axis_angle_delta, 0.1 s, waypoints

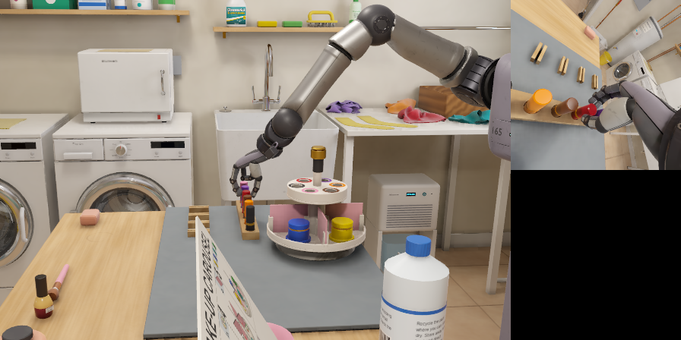R 586 -322 79, 0 0 -100, 70 -71 0, 22, tips 13 23 104, 20 57 105, 5 58 105, -8 34 55. Base. Camera 1023 927 486, -33 -91 -26, -94 34 1

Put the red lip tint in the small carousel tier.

position: 0.0 0.0 -0.1; rotation: -0.41 -0.72 -0.56 0.2; gripper: 2.1; thumb: -0.1 -0.1 0.1; index: 0.0 0.1 0.0; middle: 0.0 -0.1 0.0; ring: 0.0 0.0 0.1
base: -0.1 -0.1 0.0
